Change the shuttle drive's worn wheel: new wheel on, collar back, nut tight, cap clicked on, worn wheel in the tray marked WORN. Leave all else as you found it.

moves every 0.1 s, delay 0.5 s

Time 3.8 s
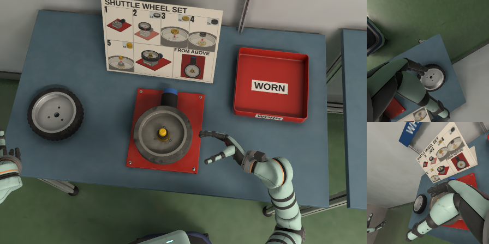C571 R514751322401496489488541590081t513490603i520589604m505590605e582803267 L378749326468525591494403524081t513510603i518411604m503410605e356718231

L553501507499496461500e502505520
L548499503497499467500e504503520
L541497500496501473500e503502516
L532497498496501479500e503501513
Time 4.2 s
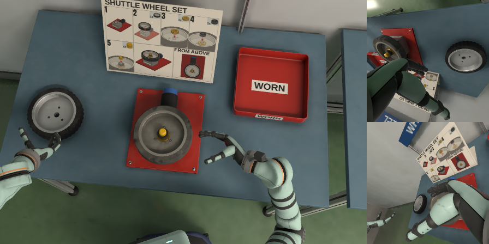C571 R514752323401496489488541590081t513490603i520589604m505590605e582803267 L397757334465534587426433496081t513510603i518411604m503410605e354727238

L522497498497501486500e502500509
L513498498498502493500e502501507
Le501502504
hold
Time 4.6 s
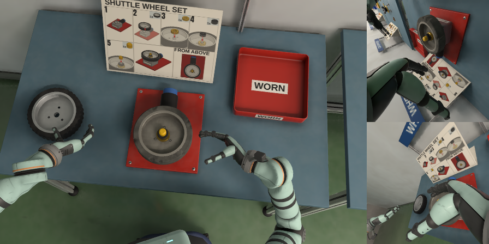C571 R514752323401496489488541590081t513490603i520589604m505590605e582803267 L420759338483552584402482491081t513510603i518411604m503410605e354729247

L500498498500500500500
hold
L500499499
R499497499500499501500
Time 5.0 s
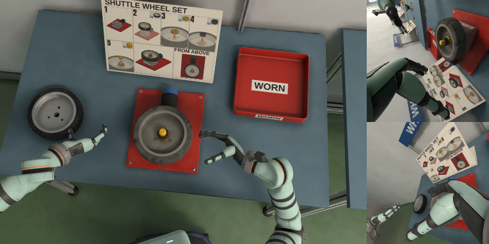C571 R514752322401496489488541590081t513490603i520589604m505590605e582804267 L429759337494558582400500493081t513510603i518411604m503410605e355729251

R494494498498497503500e500498506
R488489496496494506500e500496510
R483484494494491509500e499494513
R479479492492489512500e498492516
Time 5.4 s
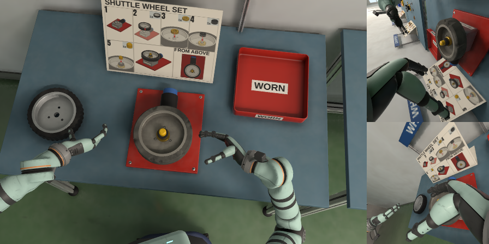C571 R514752322401496489488541590081t513490603i520589604m505590605e582803266 L429758337494558582400500493081t513510603i518411604m503410605e355729251

R476475491488486514500e498489519
R474471491484483516500e497486523
R473468491479482517500e496483525
R472466492474480517500e496481527
